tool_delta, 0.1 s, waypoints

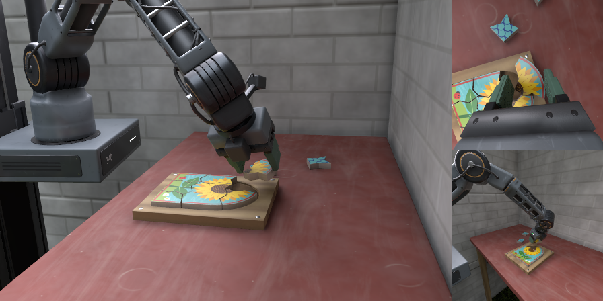R 48 242 740, 36 80 48, 91 -19 -37, 56. Camera 1176, -1 29 96, 100 3 0

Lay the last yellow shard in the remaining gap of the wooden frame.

R495486495521499485490
